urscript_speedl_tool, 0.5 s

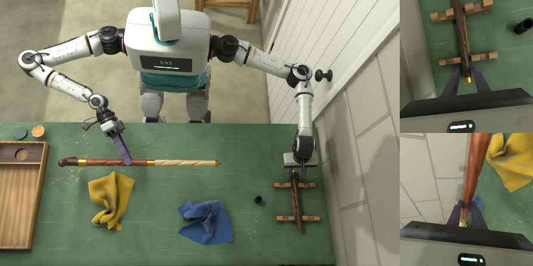R -230 1222 365, 47 31 -83, 0 94 35, 26. L 459 1379 356, 12 97 -20, -99 13 -1, 39. Base. Camera 1413, 3 93 37, 100 -3 0

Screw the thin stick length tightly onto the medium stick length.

speedl(in_tool([0.000, 0.000, 0.000, 0.00, 0.00, 0.00]), a=5) # right
rq_move(255) # right
speedl(in_tool([0.000, 0.002, 0.018, 0.00, 0.00, 0.00]), a=5) # left
rq_move(254) # left
set_base([0.000, 0.000, 0.000])
